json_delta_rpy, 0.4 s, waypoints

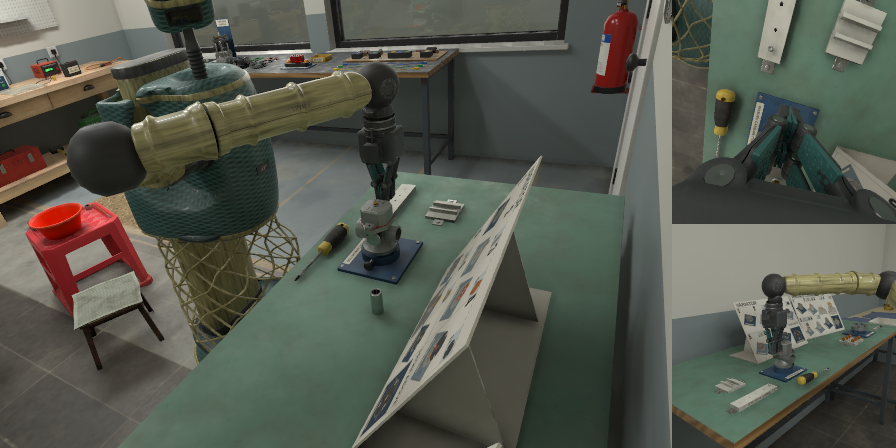R 688 -195 120, 0 0 -100, 100 -3 0, 0. Camera 1048 -977 574, -46 73 -51, 88 46 -13

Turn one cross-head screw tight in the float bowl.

{"arm": {"position": {"x": 14.8, "y": -4.8, "z": -2.4}, "rotation": {"roll": 0.0, "pitch": 0.2, "yaw": 0.0}}}
